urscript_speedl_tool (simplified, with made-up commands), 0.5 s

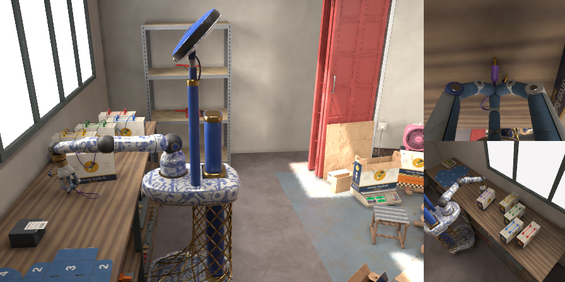R -780 1005 1863, 25 97 -3, 54 -11 84, 0, tips 0 -8 133, 8 6 133, -5 3 132. Base. Camera 1039, 0 36 93, 100 1 0

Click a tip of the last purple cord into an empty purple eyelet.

speedl(in_tool([-0.008, 0.005, -0.039, 0.00, 0.00, 0.00]), a=5)
rq_move(255)
set_thumb([0.000, 0.000, 0.000])
set_index([0.000, 0.000, 0.000])
set_middle([0.000, 0.000, 0.000])
set_base([0.000, 0.000, 0.000])
